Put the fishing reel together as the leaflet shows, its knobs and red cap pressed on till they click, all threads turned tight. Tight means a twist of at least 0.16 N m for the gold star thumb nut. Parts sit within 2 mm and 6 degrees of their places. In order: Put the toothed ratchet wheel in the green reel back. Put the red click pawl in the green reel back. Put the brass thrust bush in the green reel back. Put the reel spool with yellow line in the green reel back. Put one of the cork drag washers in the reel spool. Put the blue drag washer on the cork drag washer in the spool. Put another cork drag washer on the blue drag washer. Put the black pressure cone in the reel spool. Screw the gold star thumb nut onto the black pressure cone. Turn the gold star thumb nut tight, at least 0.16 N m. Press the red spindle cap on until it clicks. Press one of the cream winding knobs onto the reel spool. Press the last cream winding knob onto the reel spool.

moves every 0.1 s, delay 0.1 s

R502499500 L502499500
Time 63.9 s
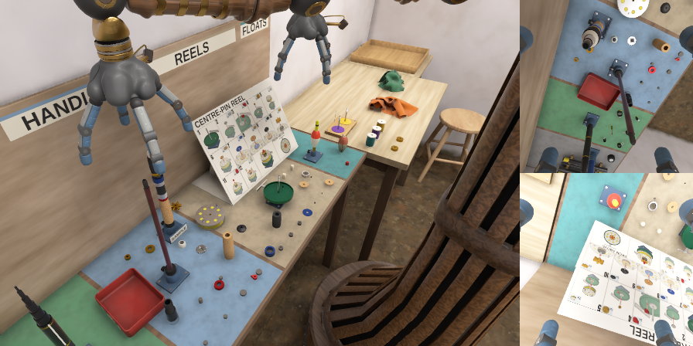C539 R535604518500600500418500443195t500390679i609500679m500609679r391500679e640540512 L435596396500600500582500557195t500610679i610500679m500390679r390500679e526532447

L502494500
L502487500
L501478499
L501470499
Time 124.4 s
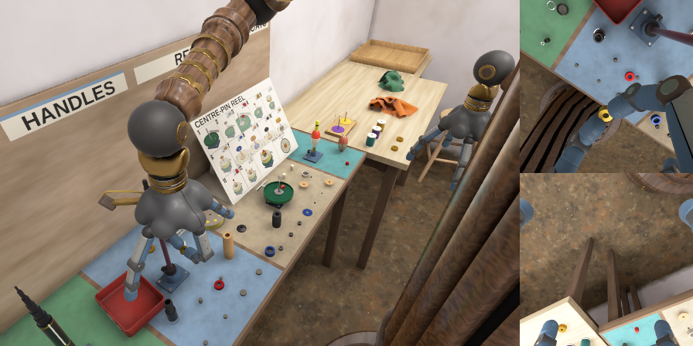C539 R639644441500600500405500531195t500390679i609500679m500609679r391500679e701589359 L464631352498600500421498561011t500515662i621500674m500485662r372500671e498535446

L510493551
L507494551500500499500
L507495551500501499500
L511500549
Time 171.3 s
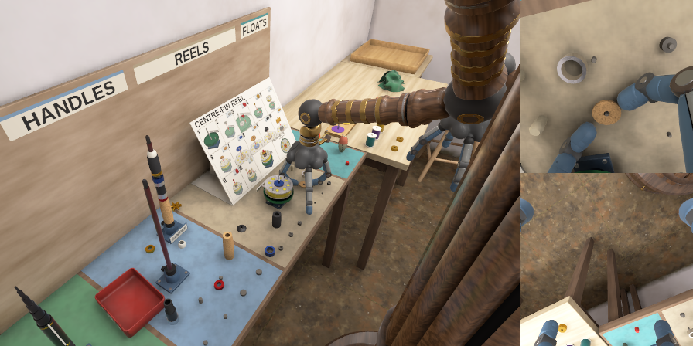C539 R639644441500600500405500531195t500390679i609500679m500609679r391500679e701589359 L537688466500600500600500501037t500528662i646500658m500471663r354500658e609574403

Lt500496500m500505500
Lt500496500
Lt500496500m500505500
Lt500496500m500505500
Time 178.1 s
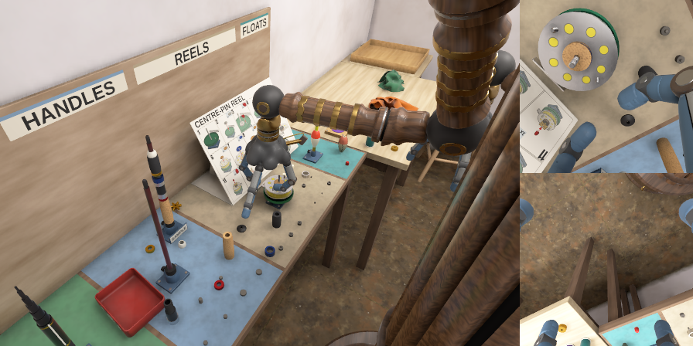C539 R639644441500600500405500531195t500390679i609500679m500609679r391500679e701589359 L503663434500600500589501454041t500530663i645500658m500470663r354500658e598586391

L472489469500530499500
L471490472500531499500
L472501476500528500500e475511488
L476518481500523500500e482506497
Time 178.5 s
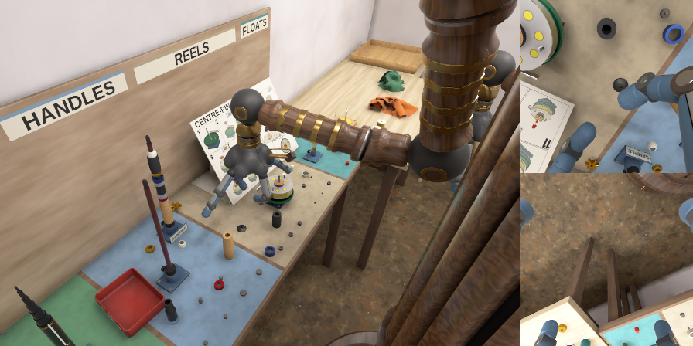C539 R639644441500600500405500531195t500390679i609500679m500609679r391500679e701589359 L490660421500600501558501419041t500530663i645500658m500470663r354500658e587594380

L484533487499516500500e491502506
L492541494499508501500e496500507
L499539498500502501500e499500503
L501530499
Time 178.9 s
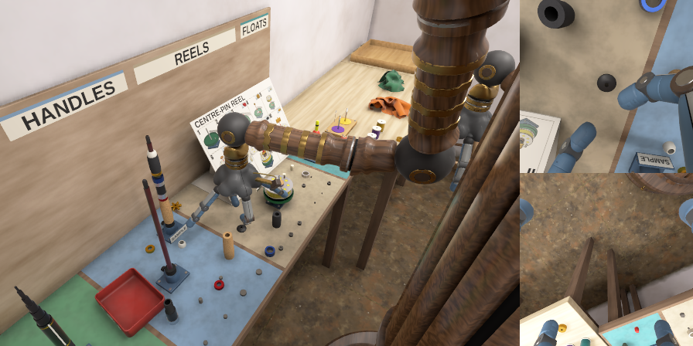C539 R639644441500600500405500531195t500390679i609500679m500609679r391500679e701589359 L484675417501600500540499409041t500530663i645500658m500470663r354500658e581595380

L501517499
L501506499
hold
hold
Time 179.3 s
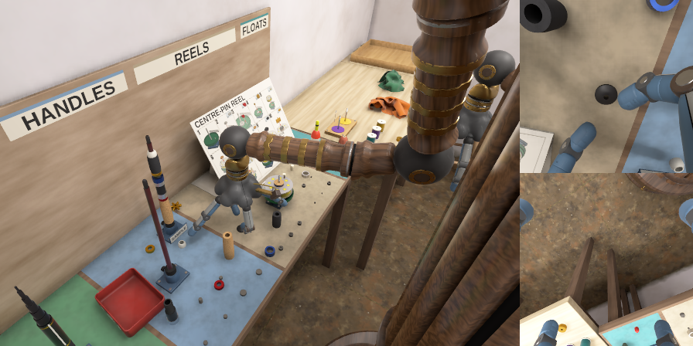C539 R639644441500600500405500531195t500390679i609500679m500609679r391500679e701589359 L484681417500600500541500409041t500530663i645500658m500470663r354500658e580596380

hold
hold
L501505499
L502511498
L501515498
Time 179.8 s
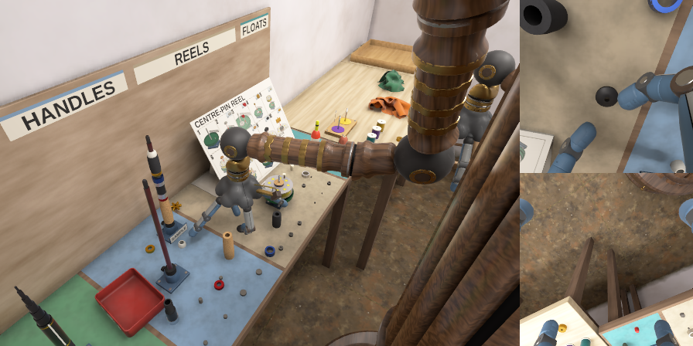C539 R639644441500600500405500531195t500390679i609500679m500609679r391500679e701589359 L485683417500600500541500409041t500530663i645500658m500470663r354500658e581595380

L501517499
L500513499
L501508499
hold
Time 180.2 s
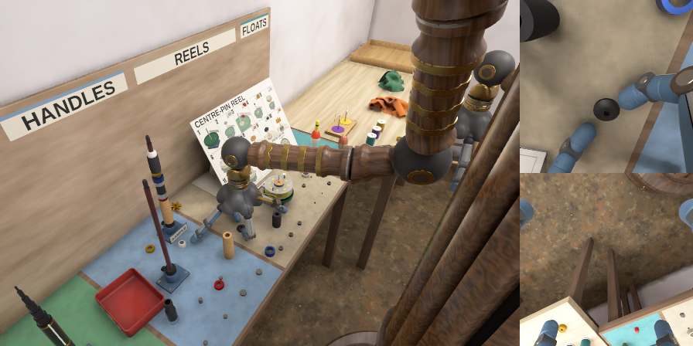C539 R639644441500600500405500531195t500390679i609500679m500609679r391500679e701589359 L485689417500600500541500409041t500530663i645500658m500470663r354500658e580596380

hold
L500499499
hold
Lt500497500m500503500
Lt500495500m500505500
Lt500495500m500505500
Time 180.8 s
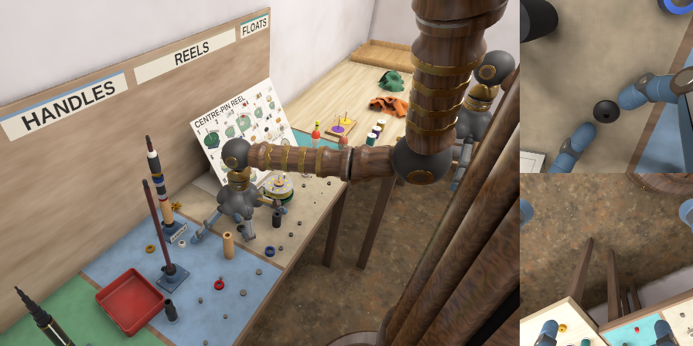C539 R639644441500600500405500531195t500390679i609500679m500609679r391500679e701589359 L485690417500600500541500409038t500529663i645500658m500471663r354500658e579596380

Lt500495500m500505500
Lt500495500m500505500
Lt500495500m500505500
Lt500495500m500506500
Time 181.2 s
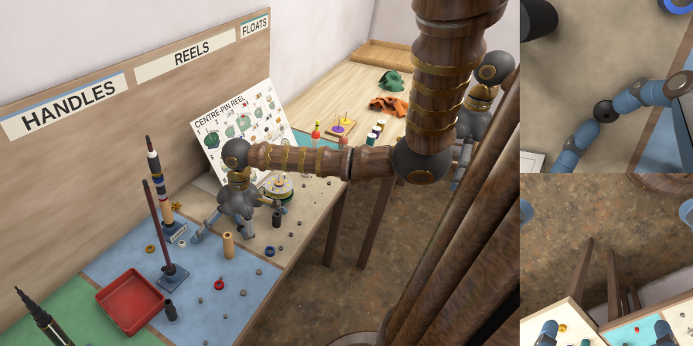C539 R639644441500600500405500531195t500390679i609500679m500609679r391500679e701589359 L485690417500600500541500409025t500522663i645500658m500477663r354500658e579596380

Lt500495500m500506500
L501501499t500498498m500503497
L501503499t500497496i495500504m500506495r503500503
Lt500495495i492500506m500509493r507500506
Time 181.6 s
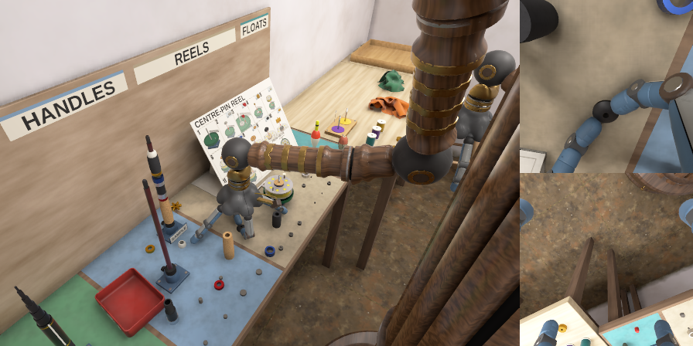C539 R639644441500600500405500531195t500390679i609500679m500609679r391500679e701589359 L485690417500600500541500409022t500520664i645500658m500478664r354500658e580596380

Li492500506r508500506
L500502499i492500506r508500506
L500503499i492500506r508500506
Li492500505r508500506
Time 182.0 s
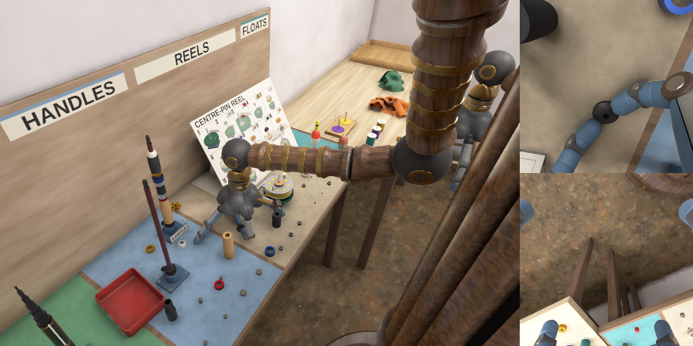C539 R639644441500600500405500531195t500390679i609500679m500609679r391500679e701589359 L485690417500600500541500409023t500521663i638500664m500478663r362500664e579596380

hold
Li492500505r508500506
hold
hold
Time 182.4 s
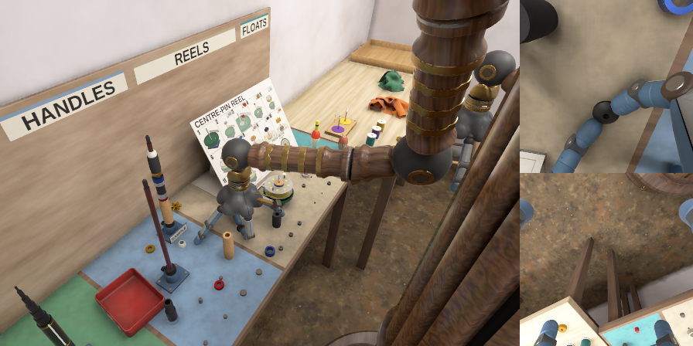C539 R639644441500600500405500531195t500390679i609500679m500609679r391500679e701589359 L485690417500600500541500409023t500521663i636500665m499478663r363500665e579596380

L500500499
hold
L501500499i492500505m502508495r507500505
L501496499
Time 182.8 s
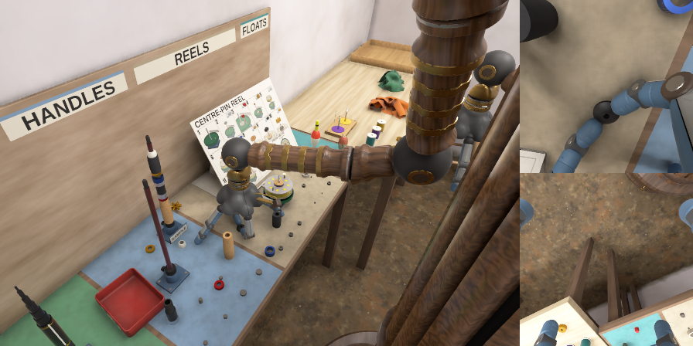C539 R639644441500600500405500531195t500390679i609500679m500609679r391500679e701589359 L485690417500600500541500409022t500521663i634500666m499479663r365500667e580596380

L501490499i492500505
L500483499i493500504m501508495
L500474499i494500504
L501468499i494500503
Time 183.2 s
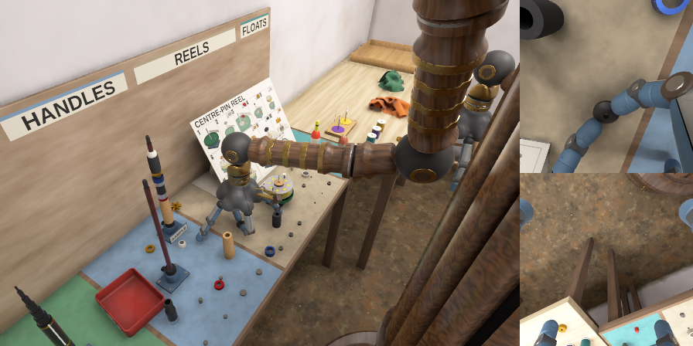C539 R639644441500600500405500531195t500390679i609500679m500609679r391500679e701589359 L485684417500600500541500409022t500521663i626500671m499479663r371500671e581595381

L502461501i495500503
L506457505i494500503e505498501
L515463513
L524472522500499499500i495500503
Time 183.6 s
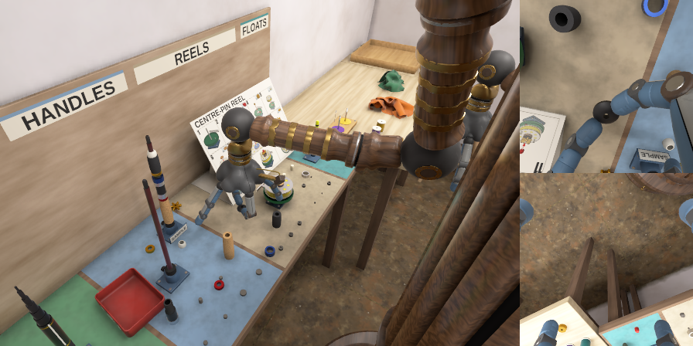C539 R639644441500600500405500531195t500390679i609500679m500609679r391500679e701589359 L487667418499600500541500409022t500521663i619500675m499479663r371500671e584594382

L530483527
L534490530500498500500
L533491532500498500500
L531489533500498500500e515492505
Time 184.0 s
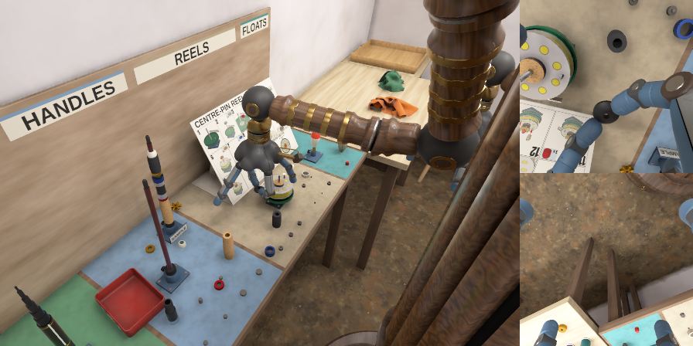C539 R639644441500600500405500531195t500390679i609500679m500609679r391500679e701589359 L500661431500600500543500410022t500521663i615500677m499479663r371500671e593590385

L529488534
L527490533500499500500
L520498525
L511505514
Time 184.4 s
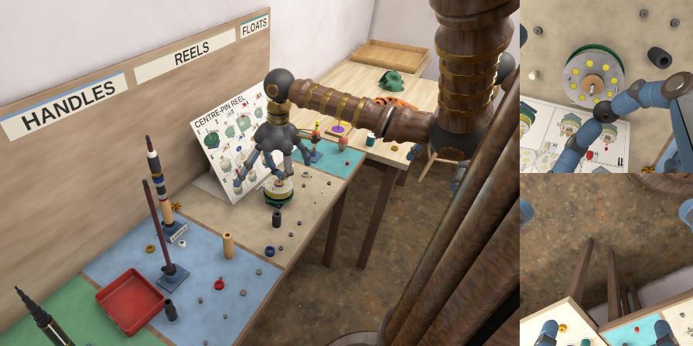C539 R639644441500600500405500531195t500390679i609500679m500609679r391500679e701589359 L512656446500600499545500411022t500521663i615500677m499479663r371500671e599587388

L505504505501500499500
L501501500
hold
hold
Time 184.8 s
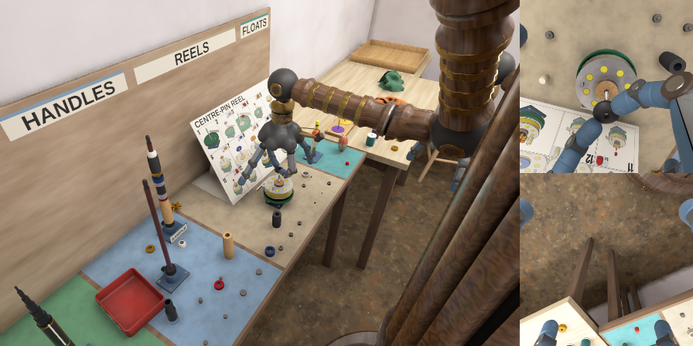C539 R639644441500600500405500531195t500390679i609500679m500609679r391500679e701589359 L514658448500600500545500411022t500521663i615500677m499479663r371500671e599586389

L500505499
L500511498
L500510498
L500506499
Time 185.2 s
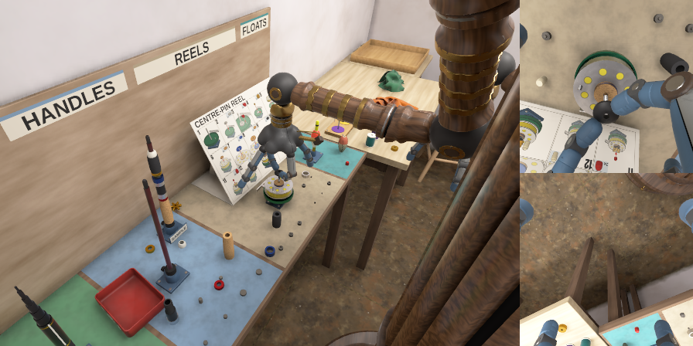C539 R639644441500600500405500531195t500390679i609500679m500609679r391500679e701589359 L514661448500600500545500411022t500521663i615500677m499479663r371500671e599586389

L500505499
L500506499t500494496m502507496
L500508499
L500510499
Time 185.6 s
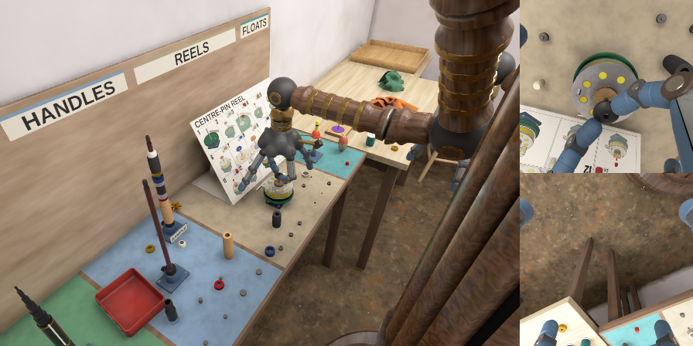C539 R639644441500600500405500531195t500390679i609500679m500609679r391500679e701589359 L514664448500600500545500411022t500520663i615500677m500479663r371500671e599586388

L500511499
L500511499
L500508499
L500504499
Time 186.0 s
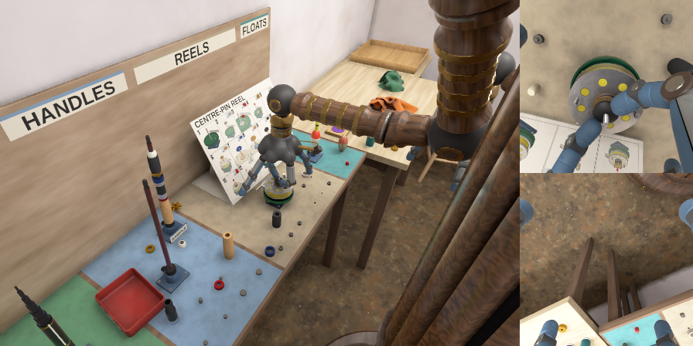C539 R639644441500600500405500531195t500390679i609500679m500609679r391500679e701589359 L514669448500600500545500411022t500520663i615500677m500478664r371500671e598587388

hold
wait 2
Lt500496497m501506496
Lt500499499m500502499
Lt500501500m500499500
